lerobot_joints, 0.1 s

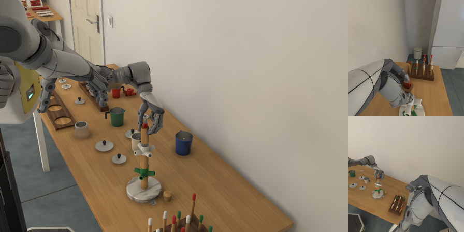R joints 66 133 -41 113 150 -74 -8, 363 -464 689, -11 24 -96, 90 43 0, 104, tips 9 -10 133, 25 112 135, 7 113 135, -11 113 131. L joints 38 29 -40 124 50 -78 52, 533 -20 317, -28 -37 -89, -86 52 5, 24, tips 15 -27 134, 26 -67 135, 7 -68 134, -11 -47 61. Torso joints 900. Base. Camera 519 -1132 1059, 9 85 -52, 100 -7 6
{"right_j1.pos": 66.2, "right_j2.pos": 132.8, "right_j3.pos": -40.5, "right_j4.pos": 112.7, "right_j5.pos": 150.3, "right_j6.pos": -74.4, "right_j7.pos": -8.1, "right_grip.pos": 100, "right_thumb_x.pos": 8.8, "right_thumb_y.pos": -10.0, "right_thumb_z.pos": 133.1, "right_index_x.pos": 24.9, "right_index_y.pos": 112.3, "right_index_z.pos": 134.9, "right_middle_x.pos": 6.5, "right_middle_y.pos": 112.7, "right_middle_z.pos": 135.3, "right_ring_x.pos": -11.4, "right_ring_y.pos": 113.1, "right_ring_z.pos": 131.3, "left_j1.pos": 37.7, "left_j2.pos": 29.3, "left_j3.pos": -40.4, "left_j4.pos": 123.9, "left_j5.pos": 49.6, "left_j6.pos": -78.4, "left_j7.pos": 51.7, "left_grip.pos": 23, "left_thumb_x.pos": 14.8, "left_thumb_y.pos": -27.4, "left_thumb_z.pos": 134.1, "left_index_x.pos": 25.5, "left_index_y.pos": -67.3, "left_index_z.pos": 135.3, "left_middle_x.pos": 6.7, "left_middle_y.pos": -68.4, "left_middle_z.pos": 134.2, "left_ring_x.pos": -11.0, "left_ring_y.pos": -46.6, "left_ring_z.pos": 60.6, "t1.pos": 900.4, "forward.pos": 0.0, "left.pos": 0.0, "turn_left.pos": 0.0}

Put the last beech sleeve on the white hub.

{"right_j1.pos": 66.2, "right_j2.pos": 132.8, "right_j3.pos": -40.5, "right_j4.pos": 112.8, "right_j5.pos": 150.3, "right_j6.pos": -74.4, "right_j7.pos": -8.1, "right_grip.pos": 100, "right_thumb_x.pos": 8.8, "right_thumb_y.pos": -9.9, "right_thumb_z.pos": 133.1, "right_index_x.pos": 24.9, "right_index_y.pos": 112.2, "right_index_z.pos": 134.9, "right_middle_x.pos": 6.5, "right_middle_y.pos": 112.7, "right_middle_z.pos": 135.4, "right_ring_x.pos": -11.4, "right_ring_y.pos": 113.1, "right_ring_z.pos": 131.4, "left_j1.pos": 36.4, "left_j2.pos": 29.2, "left_j3.pos": -41.2, "left_j4.pos": 123.0, "left_j5.pos": 48.3, "left_j6.pos": -77.0, "left_j7.pos": 50.7, "left_grip.pos": 9, "left_thumb_x.pos": 11.3, "left_thumb_y.pos": -39.9, "left_thumb_z.pos": 131.0, "left_index_x.pos": 24.5, "left_index_y.pos": -58.8, "left_index_z.pos": 132.9, "left_middle_x.pos": 6.7, "left_middle_y.pos": -63.9, "left_middle_z.pos": 133.2, "left_ring_x.pos": -11.0, "left_ring_y.pos": -46.7, "left_ring_z.pos": 60.6, "t1.pos": 900.4, "forward.pos": 0.1, "left.pos": -0.1, "turn_left.pos": 0.0}
